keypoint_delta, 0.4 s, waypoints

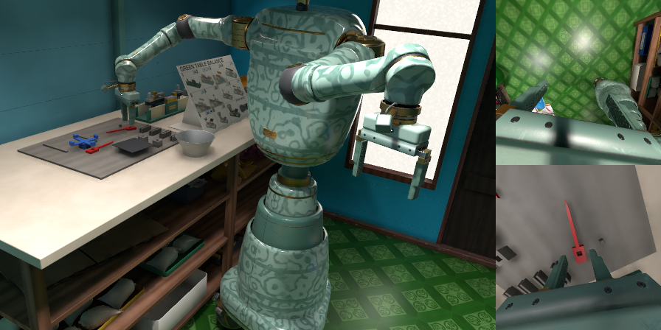R -440 551 1677, 1 100 2, -70 -1 72, 42. L 284 334 750, 0 100 0, -67 0 74, 110. Base. Camera 603, 3 39 92, 100 -7 0

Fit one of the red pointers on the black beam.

R497529502501500495500502495 L500500500 B500500500
